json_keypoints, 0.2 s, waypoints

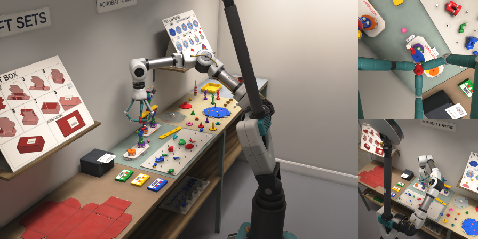R 691 0 131, -1 0 -100, -35 94 0, 15, tips 0 -13 167, 12 8 167, -12 8 167. Camera -228 1682 1002, 35 -84 -40, -92 -39 0
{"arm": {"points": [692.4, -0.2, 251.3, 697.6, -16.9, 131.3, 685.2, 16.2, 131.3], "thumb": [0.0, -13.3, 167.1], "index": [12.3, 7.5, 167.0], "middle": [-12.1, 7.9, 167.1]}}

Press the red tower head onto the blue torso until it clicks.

{"arm": {"points": [692.4, -0.9, 250.1, 692.5, -10.9, 130.1, 690.0, 9.7, 130.2], "thumb": [0.0, -10.0, 165.6], "index": [7.4, 4.8, 164.3], "middle": [-6.7, 5.3, 164.1]}}
